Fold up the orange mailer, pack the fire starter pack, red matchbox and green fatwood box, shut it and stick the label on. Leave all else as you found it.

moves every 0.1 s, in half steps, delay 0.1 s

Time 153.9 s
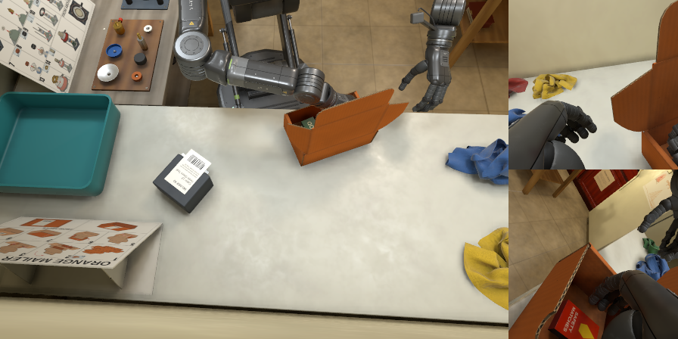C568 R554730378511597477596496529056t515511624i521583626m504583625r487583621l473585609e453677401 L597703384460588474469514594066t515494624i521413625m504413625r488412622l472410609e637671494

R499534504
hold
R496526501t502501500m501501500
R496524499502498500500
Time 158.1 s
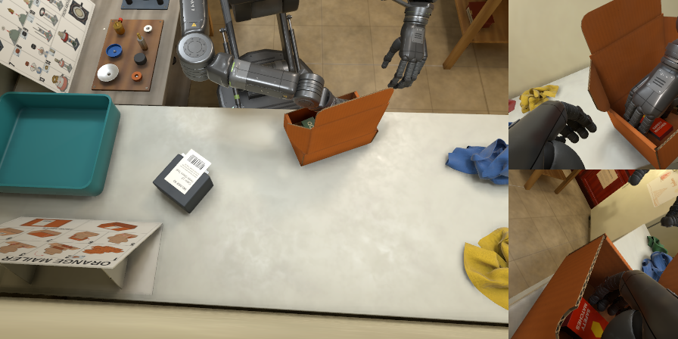C568 R555732378510596475596497529056t515511625i521583625m504582625r487583621l473585609e454678402 L585702403474594480492518598066t515494624i521413625m504413625r488412622l472410609e638668503

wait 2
R499520494
R503516486502502498500
R508516473t508502500i499500500m500503500
R510518465i499499500
R510518463t500502500m500503501
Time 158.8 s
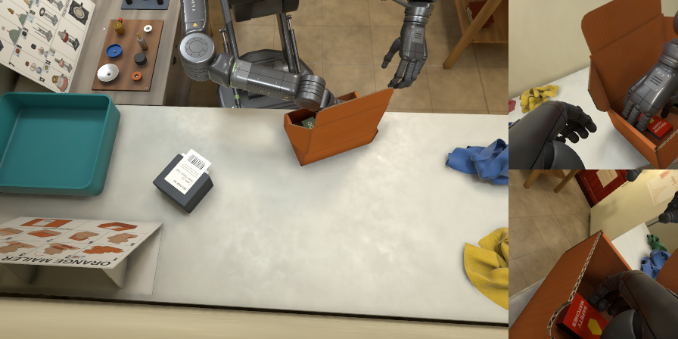C568 R556732375509596475596498528057t523511624i521583625m504582625r487583621l473585609e457678402 L585702404474594480492518598066t515494624i521413625m504413625r488412622l472410609e638668503

R507516467
R502504480t493502501
R496482491t491502501
R493442503t492501501m500499500e485468493 L498500500
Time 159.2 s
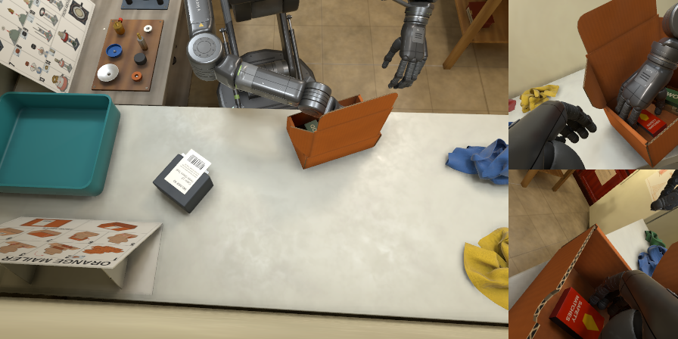C568 R557732371509597476596498528056t524513624i521582625m504585626r487583621l473585609e459679402 L586702403474594480492518598066t515494624i521413625m504413625r488412622l472410609e639668503

R491400514t493499500m500498500e479444491
R476380527t496498500e463432492
R462388535e452440496
R466428525
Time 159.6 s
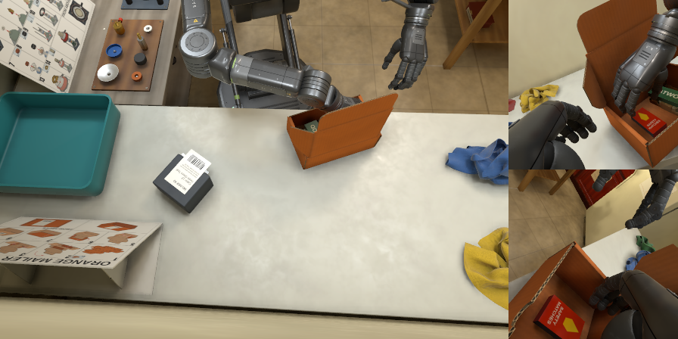C568 R555714373511596475596497528056t515512625i521582625m504583626r487583621l473585609e453667401 L586702403474594480492518598066t515494624i521413625m504413625r488412622l472410609e639668503

R481468512
hold
hold
L498498502
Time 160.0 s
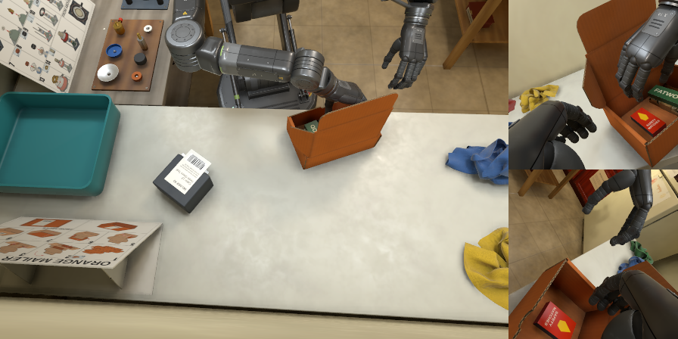C568 R552708375511596476596497528056t515512625i521582625m504583626r487583621l473585609e450665401 L586702403474594481492518598066t515494624i521413625m504413625r488412622l472410609e639668503

R485488501506506501500t500504500i500495500m500495500r500495500l500495500 L506494491503500505500t500494500i500507500m500506500r500505500l500505500
R465468501515518505500 L522488472506498511500t500488500i500512500m500511500r500511500l500511500
R437442496525534508500i500495500m500494500r500495500 L538484447509494526500t500494500i500503500m500501500r500507500l500506500
R415422496535544508500t500504500i500497500m500496500r500496500l500497500 L543482424511490545500t501482498i500509500m500504500r500506500l500505500
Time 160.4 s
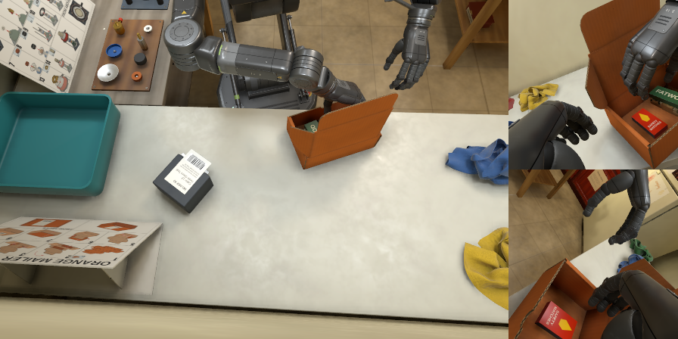C568 R548705376507598481598497521049t515515625i521578625m504579626r487579621l473580609e446662401 L588701400469594483490515598051t515486624i521421625m504420625r488419622l473419609e638668501

R405410494542554505500t500504499m500498499e432448510 L544482411511486562500t500499500i500503500m500504500
R404406491549560502500t501512498i500493499m500497499e433448514 L543480407511482570500t500498500i500504500m500505500r500503500l500503500e491512439
R412412489551564499500t500502500i500498500m500499500e439456515 L535480414510480568500t500499500i500502500m500501500
R423422485553566493500t500498500i500501500e441474516 L525480415507480561500t501484497i500509499m500502499
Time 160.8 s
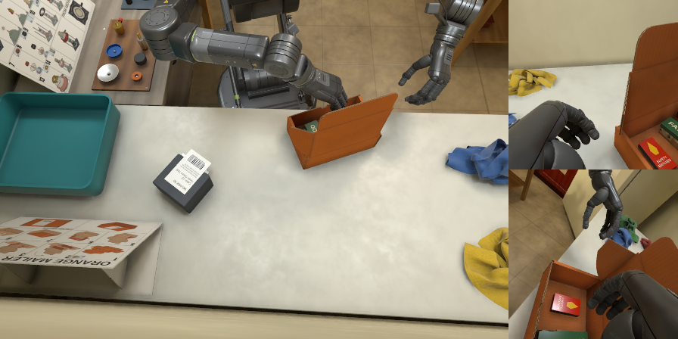C568 R531688375502600507599499485036t515523624i521573625m504575625r487576621l473578609e433653403 L595697383436576485478501598042t515481624i521425625m504423625r488423622l473422609e637671490

R429434480552568487500e439482517 L513486433504482546500t500501500i500499500m500501500
R432448473551568483500 L504492462503490525500i500497500
R430460466548566478500 L498494489500496508500
R425474459545566471500
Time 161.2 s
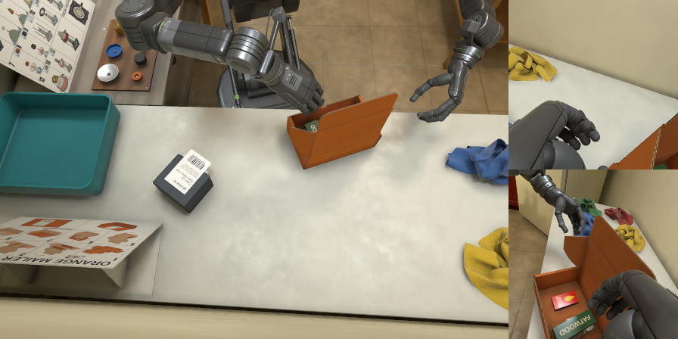C568 R518676372521591535583503444042t515518624i521575625m504575625r487576621l473578609e420651407 L598694372420557481471491595039t515479624i521425625m504424625r488424622l473422609e635673483

R418496445540568466500
R411520429537568463500
R424546418530562464500e437548527
R450572411523552468500e466552515
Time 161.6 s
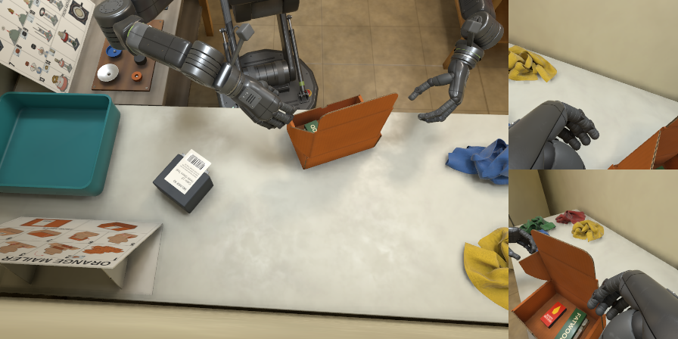C568 R504676361557572540552506415042t515518624i521576625m504575625r487576621l473578609e405659413 L597694372420557481470491595042t515481624i521424625m504424625r488424622l473422609e635673483

R485588417516540475500e501552494
R517588432510528484500e524550483
R530568455504516491500e531538482
R523536480e521520488
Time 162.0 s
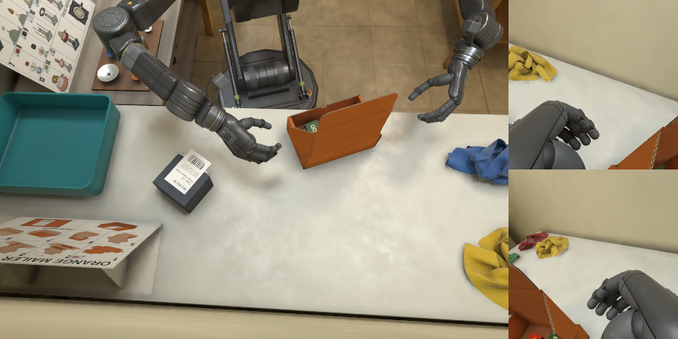C568 R503691345575558531531510406042t515518624i521576625m504575625r487576621l473578609e407668412 L597695372420557481470491595042t515481624i521424625m504424625r488424622l473422609e635673483

R507510495e509506496
hold
hold
hold
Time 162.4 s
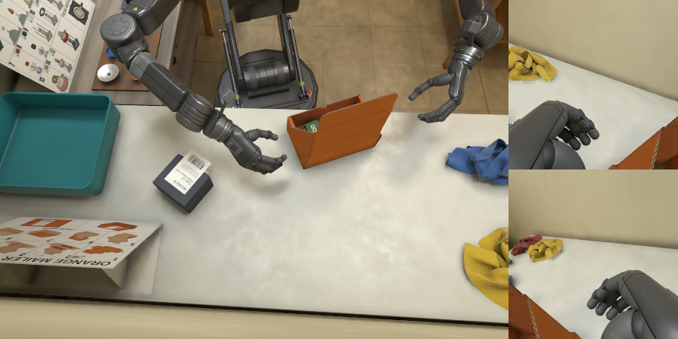C568 R505694344576557529530509405042t515518624i521576625m504575625r487576621l473578609e408668411 L597694372420557480470491595042t515481624i521424625m504424625r488424622l473422609e635673483

hold
R502498502 L498496502
hold
L497496503
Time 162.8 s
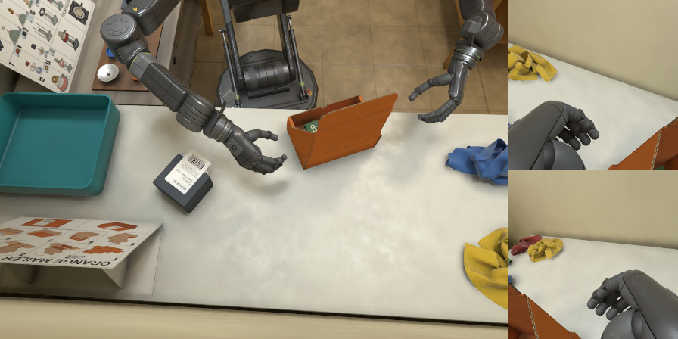C568 R505694343576558530530509405042t515518624i521576625m504575625r487576621l473578609e408668411 L597694372420557481470491595042t515481624i521424625m504424625r488424622l473422609e635673483

hold
hold
hold
R530498504500498498500t500505500i500495500m500496500r500495500l500496500 L472496498500496500500t500496500i500504500m500505500r500505500l500504500
R561498509502494500500t501510499i500495499m500497499 L444498492502494500500
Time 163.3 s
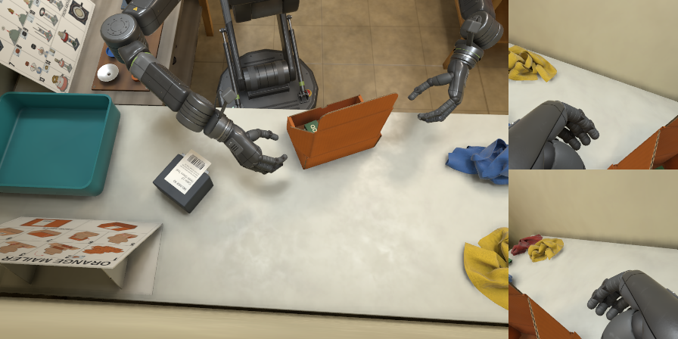C568 R505694344576558530530509405042t515518624i521575625m504575625r487576621l473578609e409669411 L597694372420557480470491595042t515481624i521424625m504424625r488424622l473422609e635673483

R580500518t500501500i500499500m500498500r500499500l500499500 L424498483i500504500l500504500
R575498521t500504500i500498500m500498500r500499500l500498500 L425498477t500493499i500503500
R568498525t501514497i500492499m500495499e536484485 L427498478t500500501i500501500
R560496525t500501500i500499500m500499500e531482488 L432496483t500496500i500502500m500502500
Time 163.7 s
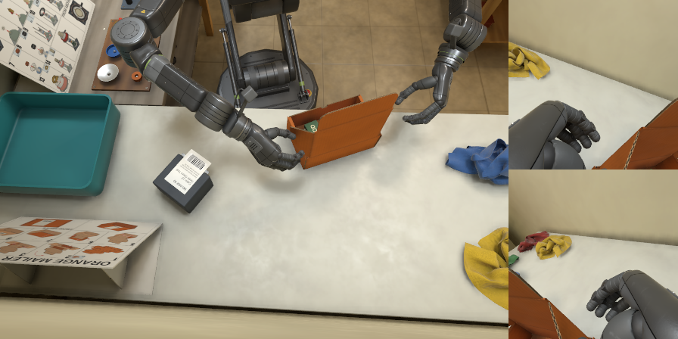C568 R520694346575558532533510406032t515524624i521571625m504571625r487572621l473574609e417667407 L584695369421557479468490594030t515475624i521429625m504429625r488428622l473427609e633672478

R546496522t500495501e524486491 L447496488t500503501i500499500m499500500
R535498518t501489502e520492492 L463498492t501502500m499500500
R518498510t502491501e513496495 L480498496t502504500i500499500m500499500
Rt503494501e507500497
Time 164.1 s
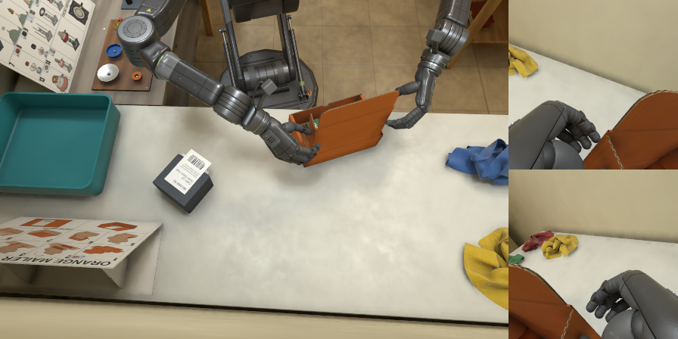C568 R528694350575558532532510406032t513523624i521571625m504571625r487571621l473573609e421665405 L576694366421557479468490594032t513476624i521429625m503429625r488428622l473427609e632672474

Lt503502500
Lt503501501
R500498502t503500501 Lt503501501
R505498507500502498500t502506500i500496500m500495500r500496500l500496500 L500496500t502501500i500504500m500505500r499505500l500504500
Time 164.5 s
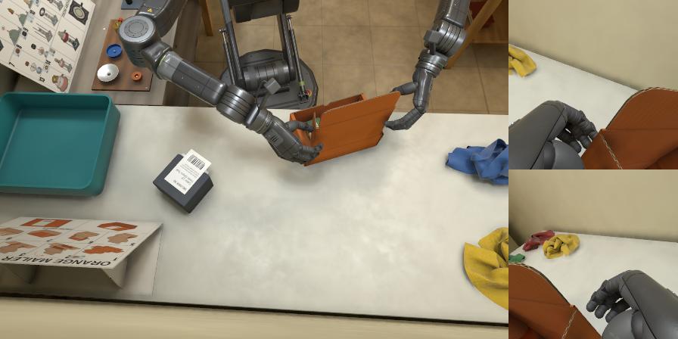C568 R528694350575558532533510406037t514519625i521571625m504571625r487571621l473573609e421665405 L575694366421557479468490594034t514478624i521429625m504429625r488428622l473427609e632672474

R515498518498508498500t501507500 L500498498498506500500
R520498521t501508499i500496500m500495500r500496500l500495500 L499498496498508500500t501500500i500504500m500505500r500505500l500504500e494500489
R519498514498506500500t501506500i500496500m500495500r500496500l500495500 L493498494i500504500m500505500r500505500l500505500
R515500505t502500500i500496500m500495500r500496500l500495500 L491498494t501500500i500504500m500505500r500505500l500505500
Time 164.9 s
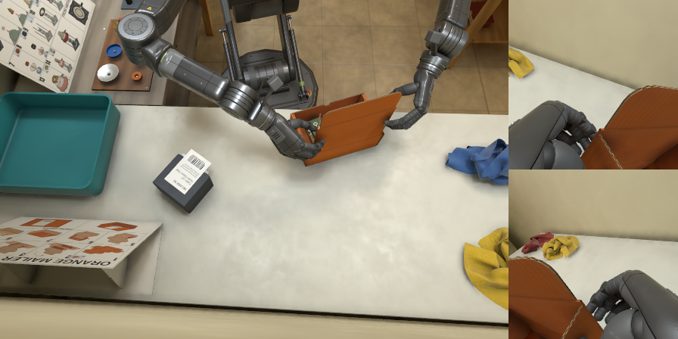C568 R531694352577557529529509405025t513527624i521567625m504566625r487567621l473568609e421662405 L575694366420557481471491595030t514479624i521433625m504434625r487434622l473431609e631672473

R510500500i500496500m499500500r500496500l500495500 L491500494i500504500m500505500r500505500l500505500
R504500499i500496500m500501500r500496500l500495500 L495500495i500504500m500505500r500506500l500506500
R500500498i500496500r500496500l500495500 L498500498i500504500m500505500r501500500l500506500
R497498497i500496500r500501500l500495500 L502500498i500504500m500505500r500498500l500506500
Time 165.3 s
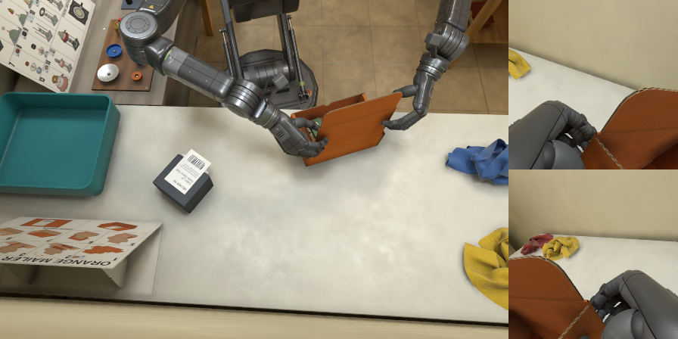C568 R533695352577557529529509405023t513525624i521562625m504564625r487563621l473562609e422662405 L575694364420557482472491595025t514480624i521438625m504440625r487439622l473438610e631672472

R497498497i500496500l500495500 L504500501i500504500m500500499l500506500
R497498497i500496500l500495500 Li500504500m500499499l500506500
Rt502509498i500497499m500498499r500499500l500501500 Li500504500
R494500507492500498500t503525493i500490496m500494498l500502500 L499500506492500498500t501491499i500503499m500503499r500502499l500500499
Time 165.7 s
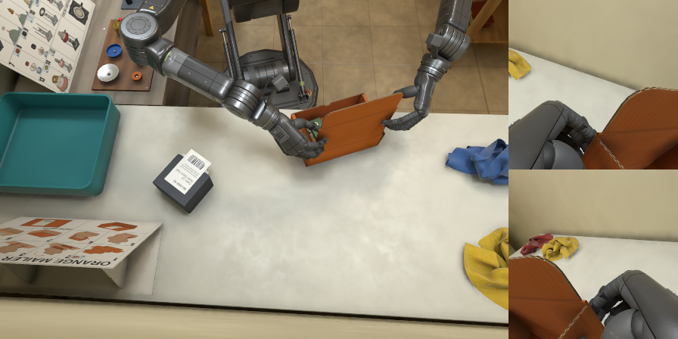C568 R532695351577557529529509405023t514524625i521559626m504564625r487564621l473556609e422662405 L575695364420557482471491595024t515480624i521442626m504440625r487437622l473445610e631672472

R492502517481502494500t505538485i499483492m500490496r501496499 L494500517481500494500t502475495i499510496m500507498r500504499
R488502526471502492500i499481491r501496499e471478512 L492502527473500492500t504462487i499517492m501510496r501505498
R488502528469500491500t502517493i499481492m500492497r500497499l500499500e473476512 L490502528473500492500t504463485i499520490m501511495r501504499
R490504528473498492500t502516493i499481492m500493498r500498500l500498500e473504510 L494502525477498493500t503472487i499521489m501513494r500503499l500501501
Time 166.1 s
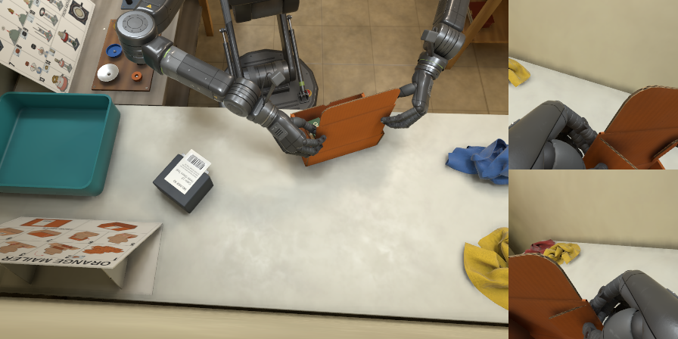C568 R532695354579558521528496404000t516542620i521556624m504558623r488560621l473559609e418659407 L574695367422557475472503596001t516462621i520447624m504445624r488441620l473445609e633673477

R490504526475498492500t501520490i497479490m500493497r500498500 L495502523479498493500t502477489i499522490m500512495l500504501
R492506527475500491500t500523488i495479489r500498500 L495506523479500493500r500502500l500505500
R492510529468500489500t500526487i495476488m501492497r500497499l500498500 L492510527477500493500t502475488i498523490m500512495l500505500
R488518534458500487500l500497500 L489518532473500492500t502474488i498523489m501512495
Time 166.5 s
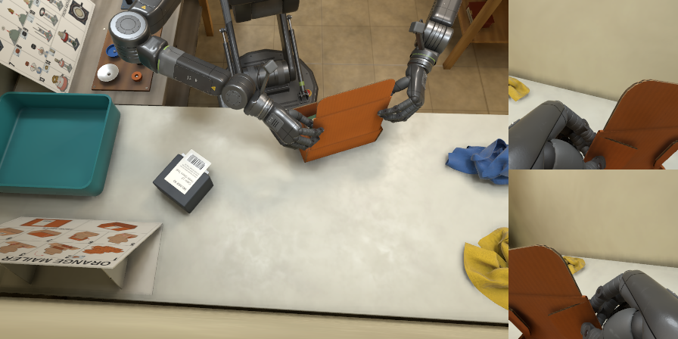C568 R530696358582556512528478407000t517541621i523555624m504556623r488557620l473557609e412672409 L573695371425556466472519594000t516463622i520448624m503448624r488444620l473448609e635674483

R488524538450500485500t501525488 L485524540469500491500r500502500l500502500
R487532540446500484500 L485532542472502490500
R488536534448500485500 L486534536475500491500t502472487m503512494r500502500
R491536525456502486500 L490534526483500494500
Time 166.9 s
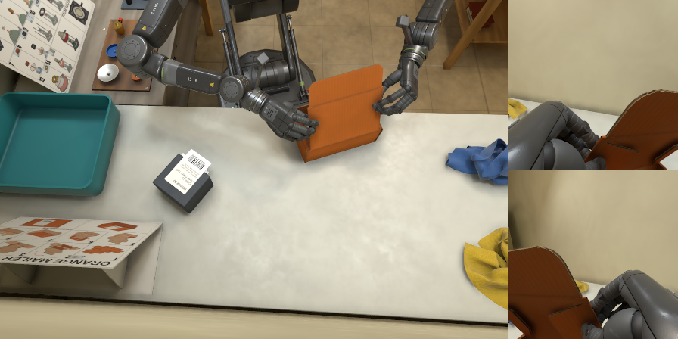C568 R528699365587549495525447419000t516540622i521554625m505555623r488556620l473554609e409700419 L571698377428553455474539588000t515465622i521451624m502448625r488445620l473451609e635684490

R493530515469502491500 L494528517488500497500t503470486i498519490m502513493r500503499
hold
hold
R501508496500500500500
